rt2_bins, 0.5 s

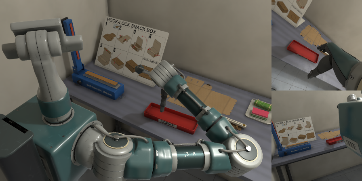R 473 -126 197, 0 0 -100, 100 0 0, 96, tips 15 -12 123, 21 106 124, 4 106 125, -13 107 122, -28 104 102. Camera -234 -431 860, 65 43 -63, 54 -84 -1

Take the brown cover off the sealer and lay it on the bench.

0 135 149 129 128 128 138 0 128 128 128 128 128 128 128 128 128 128 128 128 128 128 128
